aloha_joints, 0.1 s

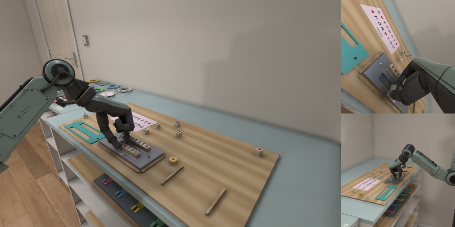R joints -67 2 123 -29 -93 -4, 349 364 906, 32 -31 -90, 61 79 -6, 4, tips 20 39 149, 21 70 151, 8 53 83, -13 50 74. Torso joints 656. Base. Camera 558 -117 1220, -9 91 -40, 100 10 -1
[-1.177, 0.032, 2.145, -0.503, -1.627, -0.078, 0.03, 0.020, 0.039, 0.149, 0.021, 0.070, 0.151, 0.008, 0.053, 0.083, -0.013, 0.050, 0.074, 0.656, 0.000, 0.000, 0.000]

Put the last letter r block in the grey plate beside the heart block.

[-1.177, 0.006, 2.155, -0.509, -1.579, -0.055, 0.00, 0.020, 0.042, 0.148, 0.022, 0.067, 0.149, 0.008, 0.053, 0.084, -0.013, 0.050, 0.074, 0.656, 0.000, 0.000, 0.000]
